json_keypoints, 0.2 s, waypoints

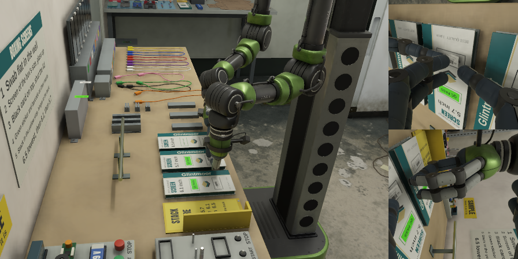R 369 277 901, 22 97 -6, 1 6 100, 126, tips 0 -75 146, 12 75 146, -12 74 147. L 370 327 851, -2 -59 -81, 6 80 -59, 9, tips 0 14 145, 12 -13 146, -12 -13 146. Base. Camera 590 1213 1463, -15 -85 -50, -99 15 5
{"right": {"points": [343.1, 159.8, 908.6, 368.5, 272.1, 828.1, 370.0, 281.3, 973.9], "thumb": [0.0, -75.2, 145.7], "index": [11.5, 74.6, 146.5], "middle": [-11.5, 73.9, 146.6]}, "left": {"points": [372.3, 398.0, 947.9, 370.6, 338.8, 842.6, 368.9, 315.2, 859.9], "thumb": [0.0, 13.7, 145.1], "index": [11.5, -12.7, 146.4], "middle": [-11.5, -12.8, 146.3]}, "base": [0.0, 0.0, 0.000]}

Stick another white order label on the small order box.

{"right": {"points": [342.7, 159.2, 906.5, 367.9, 271.1, 825.4, 369.6, 281.0, 971.2], "thumb": [0.0, -82.0, 142.0], "index": [11.5, 74.5, 146.5], "middle": [-11.5, 73.6, 146.2]}, "left": {"points": [372.7, 398.2, 948.1, 371.0, 339.1, 842.6, 369.3, 315.3, 860.0], "index": [11.5, -11.9, 146.3], "middle": [-11.5, -12.9, 146.3]}}
